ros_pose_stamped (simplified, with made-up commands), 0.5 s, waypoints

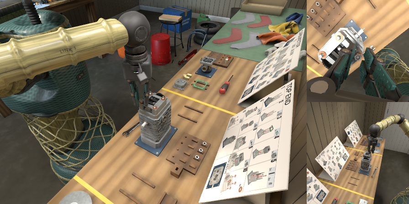R 657 -229 238, 0 0 -100, -96 -28 0, 21. Base. Camera 877 -678 655, -27 70 -66, 94 33 -4
pose: {position: {x: 0.6574, y: -0.2287, z: 0.2376}, orientation: {x: -0.800, y: 0.599, z: -0.002, w: 0.001}}
gripper: {position: 0.0210}
base: {forward: 0.0000, left: 0.0000, turn_left: 0.000}

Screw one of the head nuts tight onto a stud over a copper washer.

pose: {position: {x: 0.6577, y: -0.2289, z: 0.2368}, orientation: {x: -0.992, y: 0.127, z: -0.001, w: 0.000}}
base: {forward: -0.0001, left: 0.0000, turn_left: 0.000}
